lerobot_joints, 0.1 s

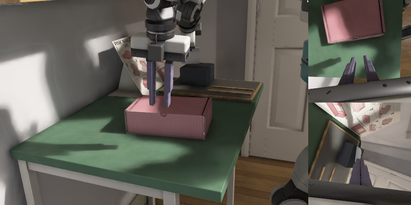R joints 112 24 -126 95 -94 112 63, 469 -338 984, -3 -81 -59, -2 -59 81, 0. L joints 111 30 -118 82 -65 67 -59, 549 148 937, 6 -16 -99, -98 20 -9, 26. Torso joints 343. Camera 481 904 1200, 10 -94 -33, -99 -9 -5
{"right_j1.pos": 112.0, "right_j2.pos": 24.2, "right_j3.pos": -126.1, "right_j4.pos": 94.7, "right_j5.pos": -94.3, "right_j6.pos": 111.7, "right_j7.pos": 62.6, "right_grip.pos": 0, "left_j1.pos": 110.8, "left_j2.pos": 30.3, "left_j3.pos": -118.1, "left_j4.pos": 82.2, "left_j5.pos": -65.0, "left_j6.pos": 67.3, "left_j7.pos": -58.6, "left_grip.pos": 20, "t1.pos": 343.1}

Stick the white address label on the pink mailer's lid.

{"right_j1.pos": 114.8, "right_j2.pos": 24.5, "right_j3.pos": -125.5, "right_j4.pos": 101.2, "right_j5.pos": -96.8, "right_j6.pos": 109.4, "right_j7.pos": 59.9, "right_grip.pos": 0, "left_j1.pos": 110.8, "left_j2.pos": 30.3, "left_j3.pos": -118.1, "left_j4.pos": 82.2, "left_j5.pos": -65.1, "left_j6.pos": 67.3, "left_j7.pos": -58.5, "left_grip.pos": 20, "t1.pos": 343.0}
